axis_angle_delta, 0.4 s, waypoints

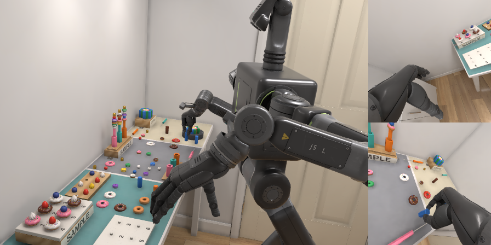R 175 -544 899, 0 0 -100, 42 -91 0, 4, tips 15 32 124, 17 58 125, 6 44 65, -10 41 58, -21 40 52. L 276 440 1113, 0 0 -100, -100 0 0, 96, tips 15 12 123, 21 -106 124, 4 -106 125, -13 -107 122, -28 -104 102. Base. Camera 354 1010 1503, -10 -94 -33, -99 8 7

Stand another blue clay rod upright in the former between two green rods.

right position: -2.8 -9.3 2.6; rotation: -0.01 0.06 1.00 7.4; gripper: 0.0; thumb: 0.1 1.0 -0.3; index: 0.0 -0.9 -0.2; middle: 0.0 0.1 -0.2; ring: -0.1 0.1 -0.1; little: 0.0 0.1 -0.2
left position: 0.0 0.0 0.0
base: 0.0 0.0 0.0
